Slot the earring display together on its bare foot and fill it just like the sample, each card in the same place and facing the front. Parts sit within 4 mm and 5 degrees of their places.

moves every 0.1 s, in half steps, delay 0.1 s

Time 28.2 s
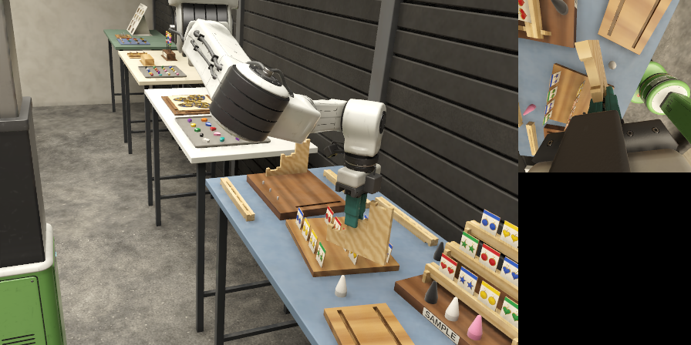C523 R561628492502600498434500425008e508549431

R501492613500468500500
R499494612500468498500e591514552
R497496612500468498500
R495498609500468500500
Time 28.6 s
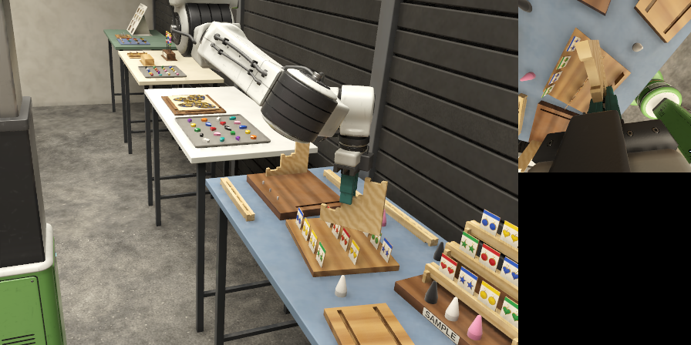C523 R561627514503600498451500413008e523552439

R493500609500468500500
R493504611500466498500e583514583
R491508611500466498500
R490512608500466498500
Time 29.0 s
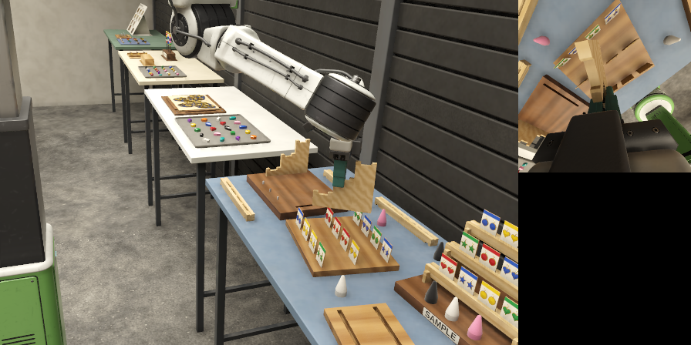C523 R560627537503600498474499403008e542556455

R488514606502464498500
R485518601502462498500e551514597
R485522593500462498500e544510591
R486528585500464498500e533514585
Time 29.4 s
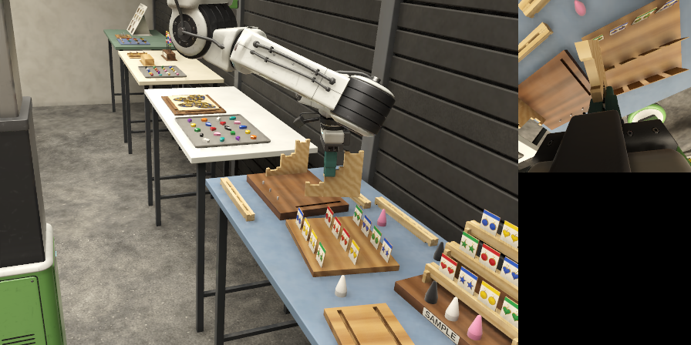C523 R558631561504600500501500400008e555560476

R488532575500464500500e523518576
R489538561500468500500e515518564
R491544545502476498500e507520546
R494542527502484498500
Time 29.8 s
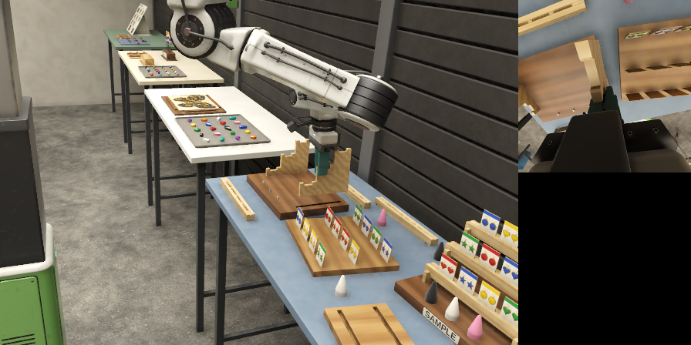C523 R555639578505600501529499404008e561564495

R498530512
R499516504
hold
hold
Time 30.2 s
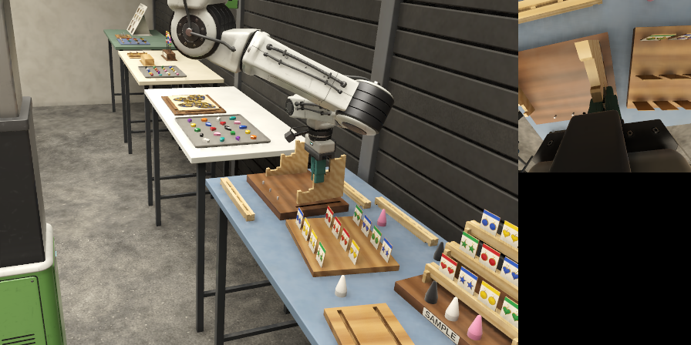C523 R554645581505600502534500406008e561567497

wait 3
R500502498
R498506498
R498510498
R500510498
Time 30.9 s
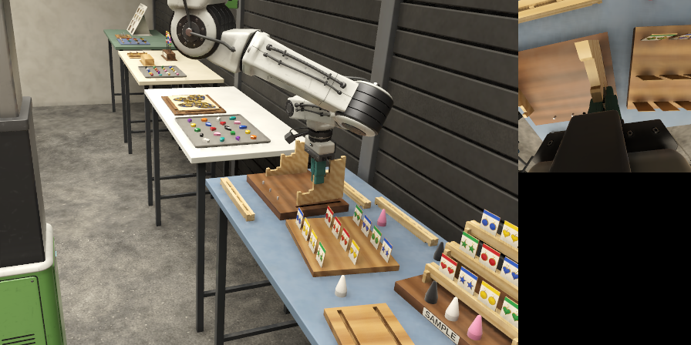C523 R554646581505600502534500406008e560567496

R500510498
R498508500
R498506500498500500500
R498506500
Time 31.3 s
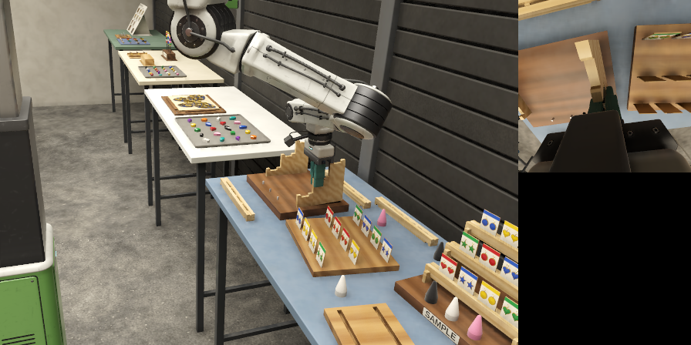C523 R554648580505600502534500406008e560569497

R496506497500500502500
R498506498499500504500
R500506500499500506500
R502508500497500505500
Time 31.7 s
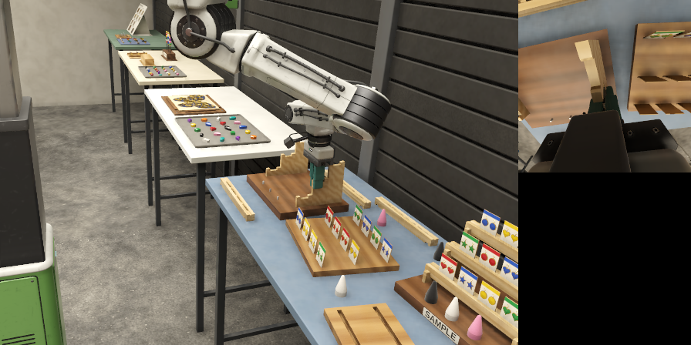C523 R554650580503600501534500406008e560569497

R502508500497500504500
R502510500497500504500
R502510500
hold
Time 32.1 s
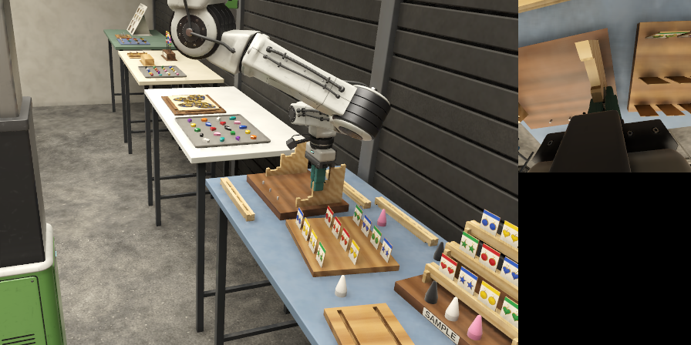C523 R554651580500600500534500406008e560570498

hold
R500500500
hold
hold
hold
R500500500500500500516
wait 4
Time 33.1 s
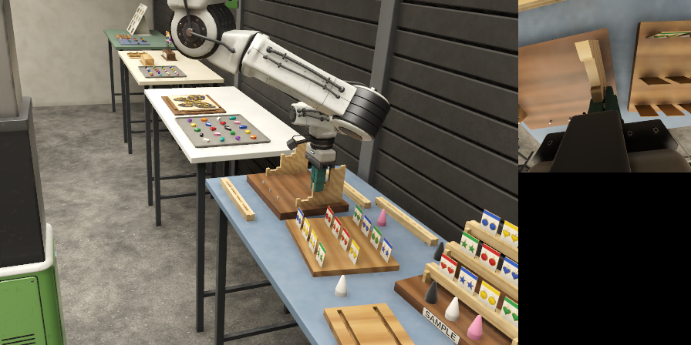C523 R554652580500600500534500406011e560570498

hold
R500498500
R500488500
R500474500
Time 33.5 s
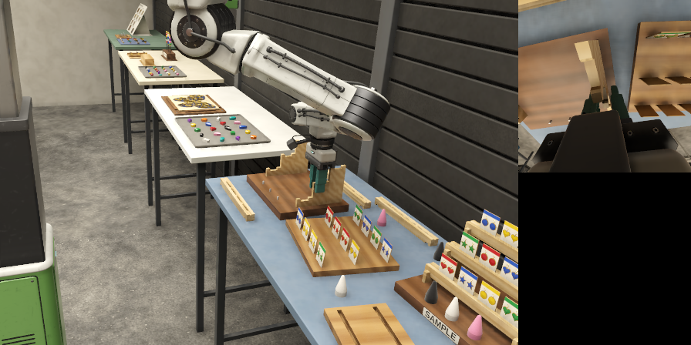C523 R554651580500600499534499406024e560570498

R500448500
R500428498
R501428496500498500500e514454491
R503444495500494500518
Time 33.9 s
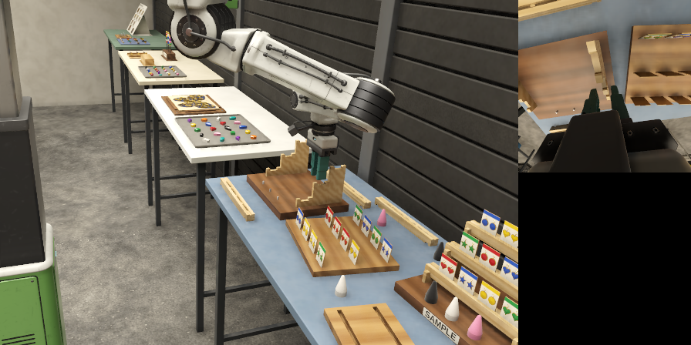C523 R554640580500600500534500406024e561565497

R515466485500484500500
R526486475500472500500
R533498468500464502500
R536504467500462502500
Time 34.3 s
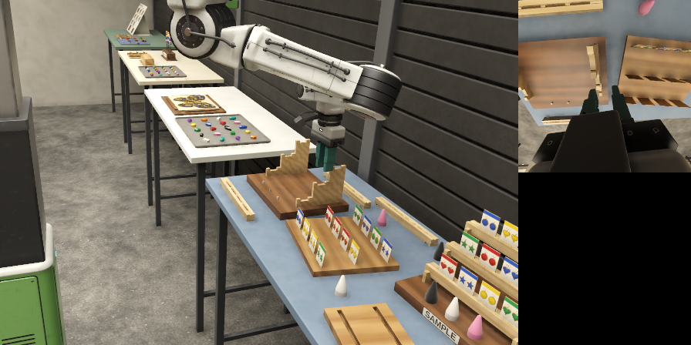C523 R558633576500600500548500412032e563558493

R542508464500462500500
R547510463500462498500
R552514466500462500500e498476479
R556516467500462500500e501476488
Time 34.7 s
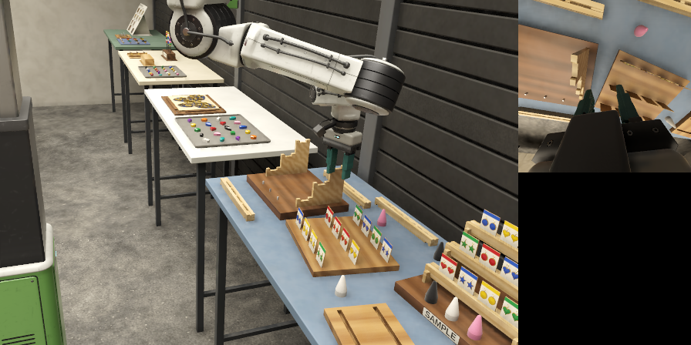C523 R568635569500600500571500430042e562553487

R561518472500462500500
R565520475500462500500
R565522481500462500500
R566522485500462498500
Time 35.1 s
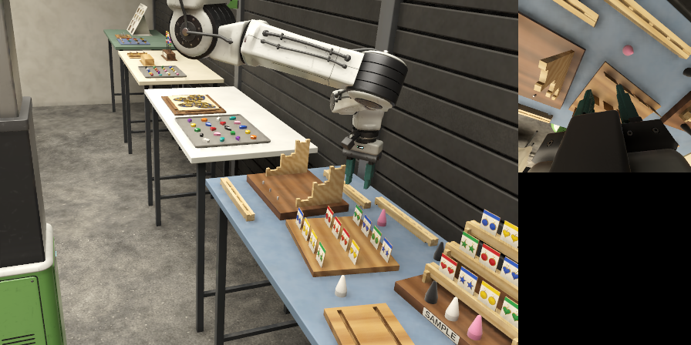C523 R581640563499600500588500453042e562550485

R567524492500462498500
R567526500500462500500e511502535
R566526506500462500500e512504541
R566524508500462498500e510510541
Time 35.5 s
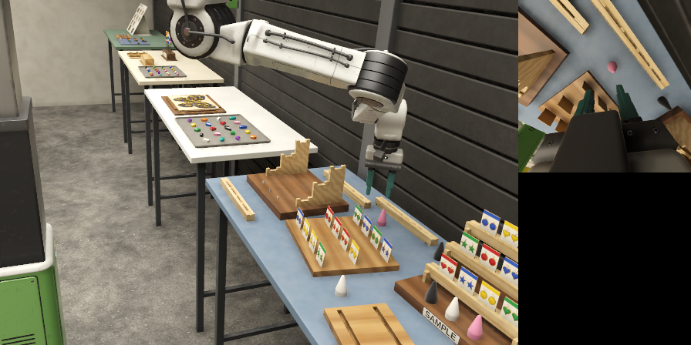C523 R596645562499600500598501479042e563550490

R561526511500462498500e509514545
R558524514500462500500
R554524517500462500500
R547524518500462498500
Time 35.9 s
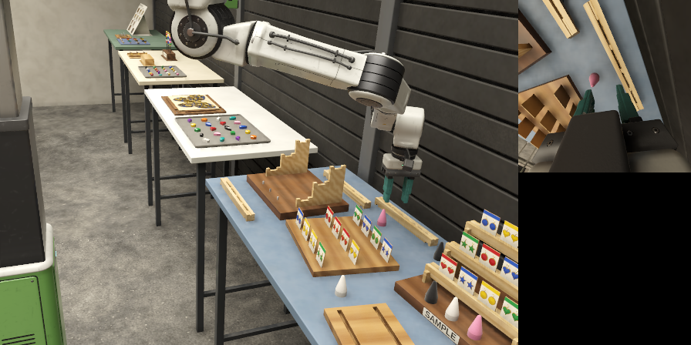C523 R609651564499600500600501507042e565553500

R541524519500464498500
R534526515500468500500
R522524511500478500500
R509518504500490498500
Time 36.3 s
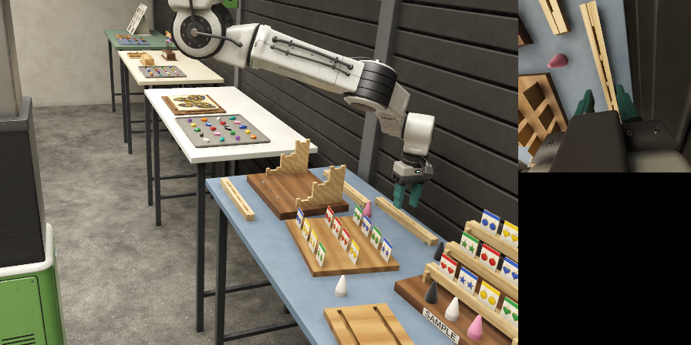C523 R618657568499600500594501533042e565560512

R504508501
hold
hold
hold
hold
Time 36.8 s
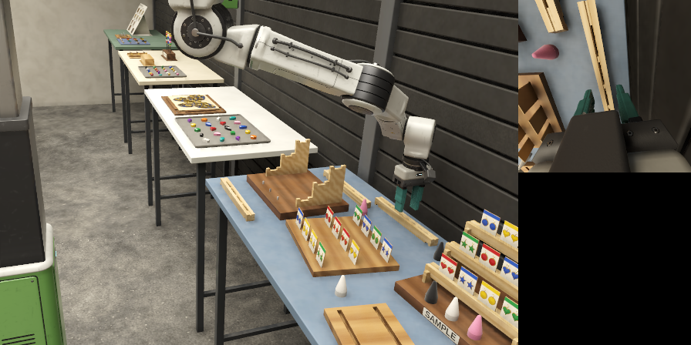C523 R618659568500600500594500534042e565560513

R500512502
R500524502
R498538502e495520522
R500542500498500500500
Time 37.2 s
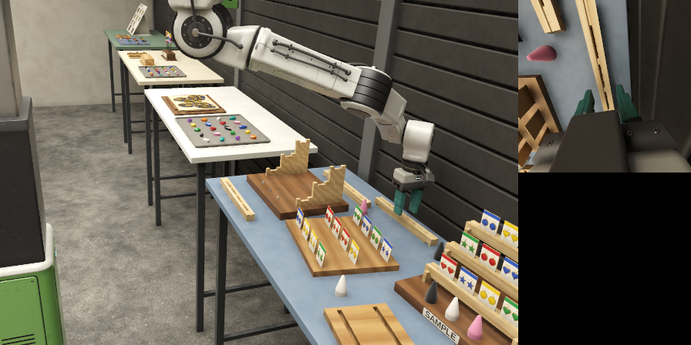C523 R618662568500600500594500534042e564562514

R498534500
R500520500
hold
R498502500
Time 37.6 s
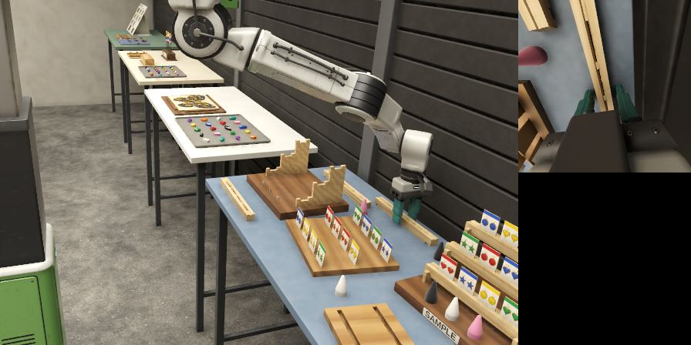C523 R618669569500600499594500534042e563567519

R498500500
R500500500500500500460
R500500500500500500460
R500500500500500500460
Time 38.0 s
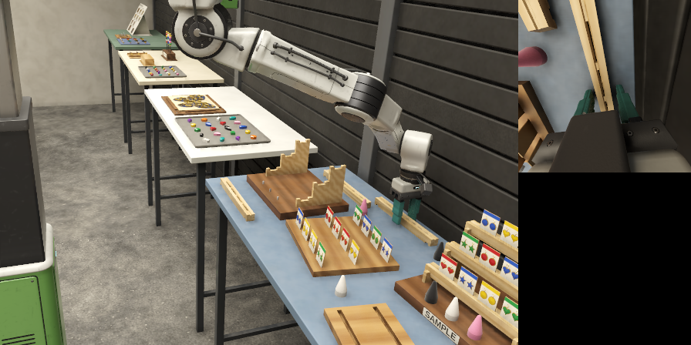C523 R618669569500600499594500534042e563567519

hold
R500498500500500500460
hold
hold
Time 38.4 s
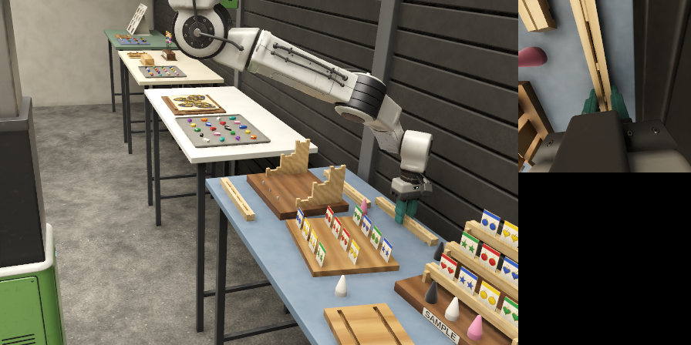C523 R618669568500600499594500534024e563567519

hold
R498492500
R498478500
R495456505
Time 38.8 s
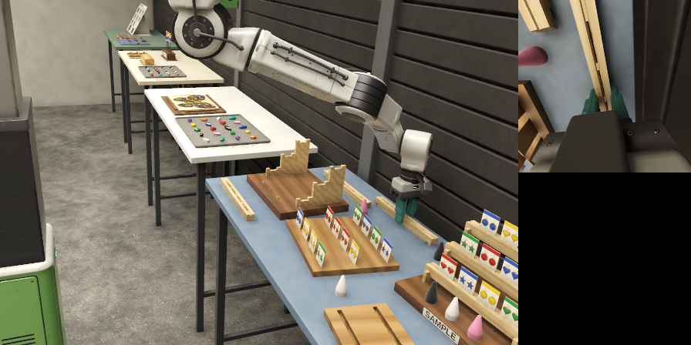C523 R618667568500600499594500534023e563565517

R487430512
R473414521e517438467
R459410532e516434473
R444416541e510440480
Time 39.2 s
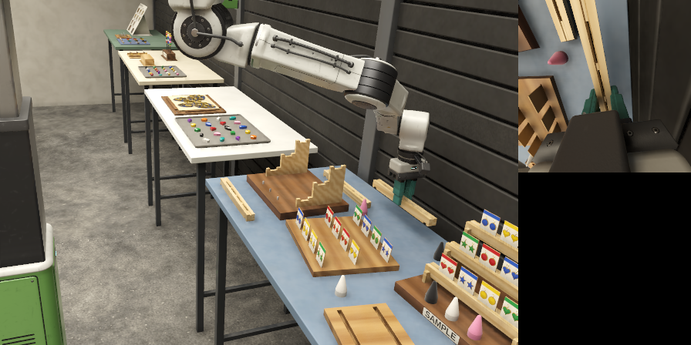C523 R614653572501600500594500534023e566557512

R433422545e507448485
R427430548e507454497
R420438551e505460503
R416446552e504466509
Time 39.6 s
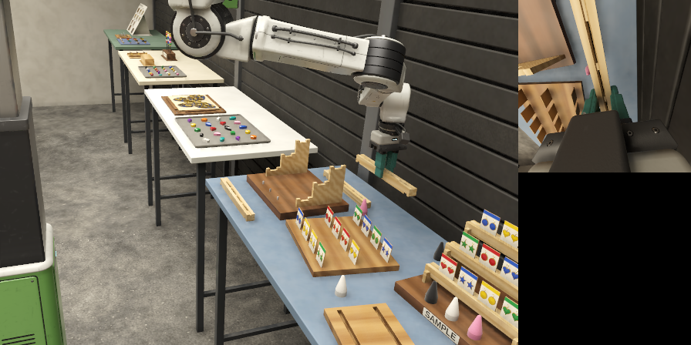C523 R600637582501600499594500534023e568546509

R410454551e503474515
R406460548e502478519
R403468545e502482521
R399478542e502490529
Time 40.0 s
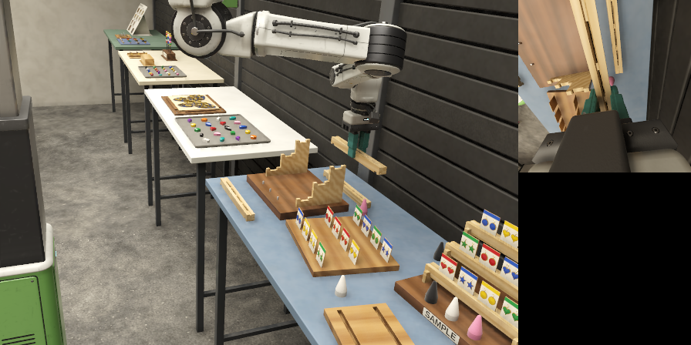C523 R580627592500600499594500534023e569539512

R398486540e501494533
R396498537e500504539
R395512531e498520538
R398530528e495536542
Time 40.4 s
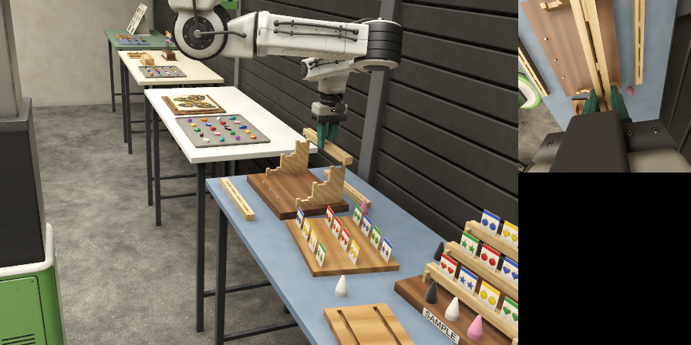C523 R558625601500600499594500534023e569538519

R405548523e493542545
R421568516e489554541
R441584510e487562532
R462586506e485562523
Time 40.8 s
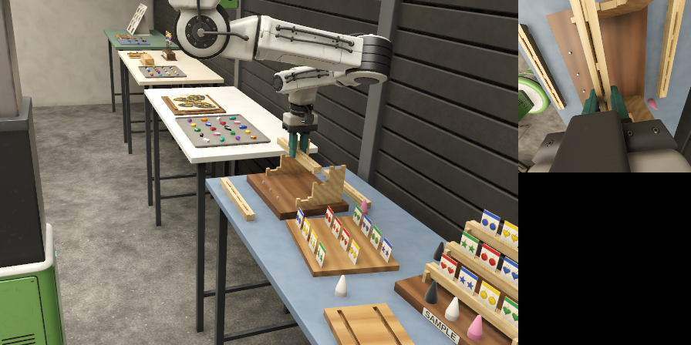C523 R539637605500600499594500534023e567547529

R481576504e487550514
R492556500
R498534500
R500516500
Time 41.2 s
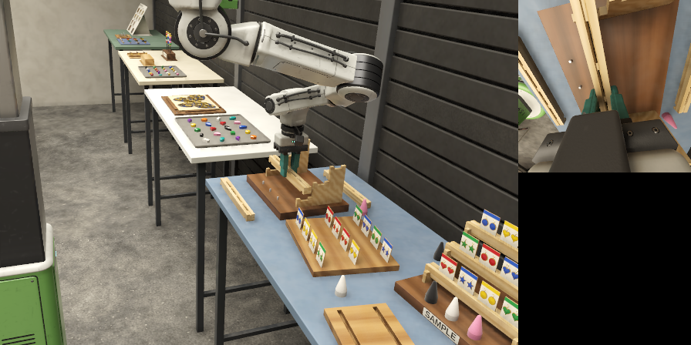C523 R535652605500600499594500534023e564559533

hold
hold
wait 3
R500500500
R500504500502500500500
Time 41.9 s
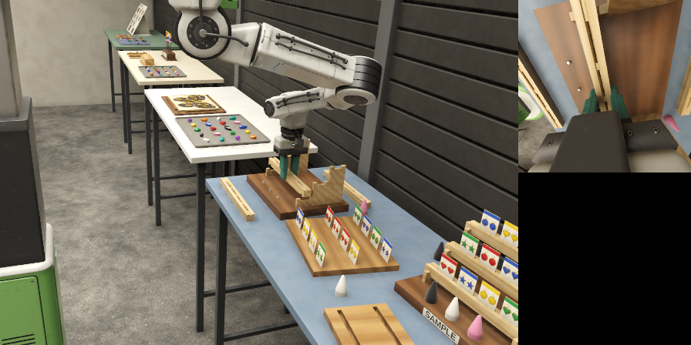C523 R535654606500600499594500534023e564560533

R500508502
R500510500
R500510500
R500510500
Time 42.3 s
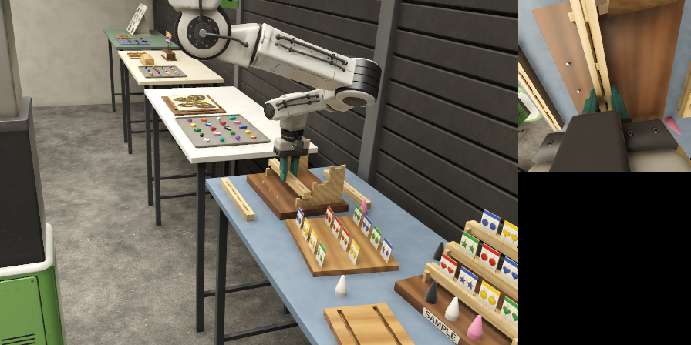C523 R535655606500600500594500534023e563561532

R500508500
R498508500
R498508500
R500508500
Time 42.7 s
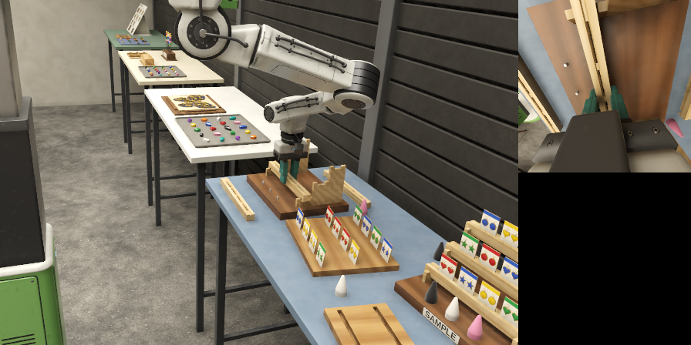C523 R535658606500600500594500534023e563563533

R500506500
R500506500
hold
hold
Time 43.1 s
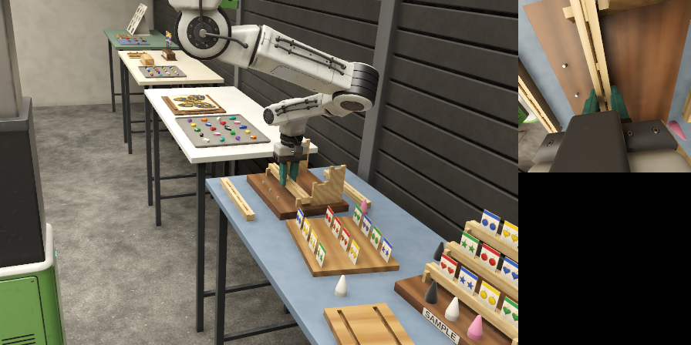C523 R535659606500600500594500534023e563564533

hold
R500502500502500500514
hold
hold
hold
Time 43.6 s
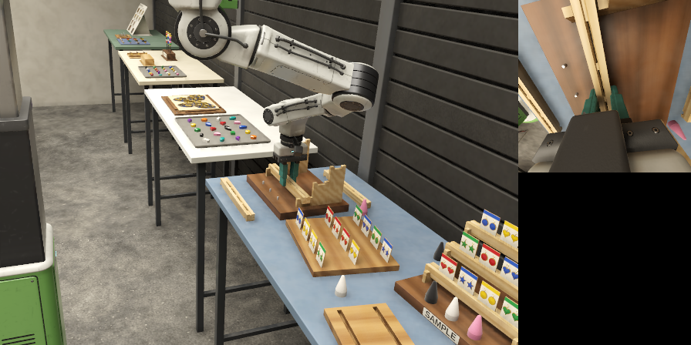C523 R535659606500600500594500534023e562564533

hold
hold
R500492500
R500480500
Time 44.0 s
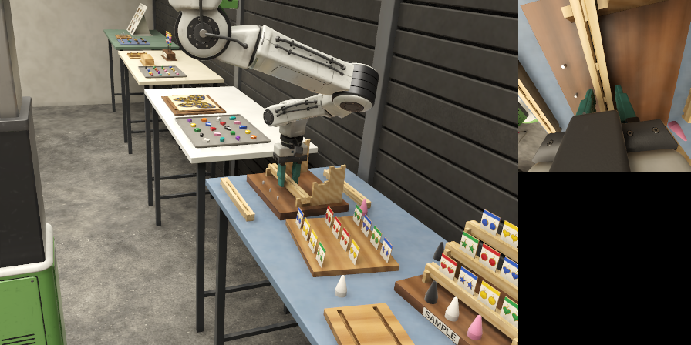C523 R535660606500600500594500534037e562564533

R494466499
R483456494e509472498
R460458485500502500504
R431468477
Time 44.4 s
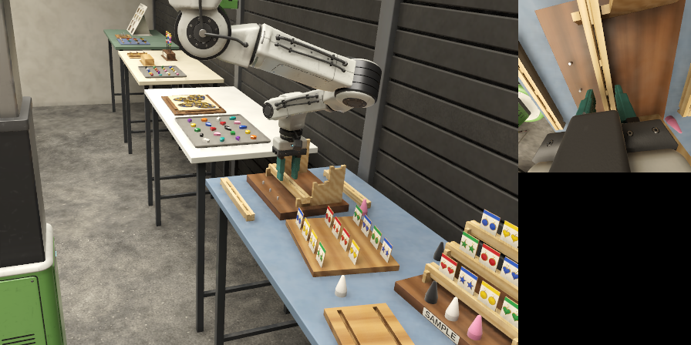C523 R533652605500600501594500534037e564560532

R408480470
R396490468e490522516
R396504468e485532523
R398516468500500500500e479546524
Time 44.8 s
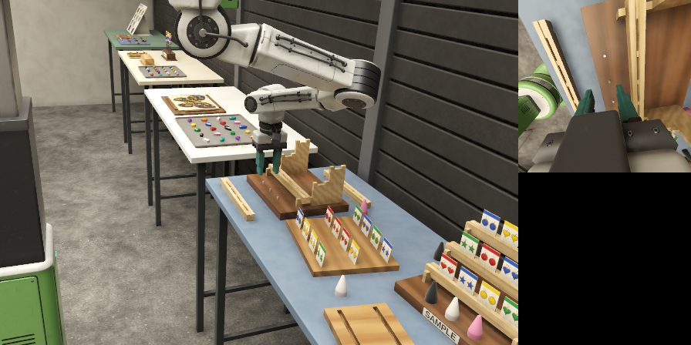C523 R516648599500600501594500533041e563563533

R414526472e475550521
R437536481e476546517
R462538488e481536510
R483530494
